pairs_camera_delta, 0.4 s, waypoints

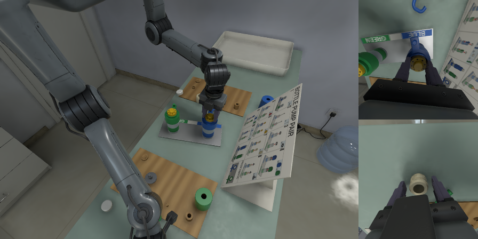R -57 420 562, 4 65 76, -95 -21 23, 68. L 132 -15 773, 3 65 76, 87 36 -34, 40. Base. Camera 724, -4 -65 -76

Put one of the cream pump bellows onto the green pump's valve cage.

R: grip=-40 | L: position x=-1 y=+0 z=+0 rotation rx=-0.2 ry=+0.6 rz=+0.4 grip=-18 | base forward=+0 left=+0 turn_left=+0.0
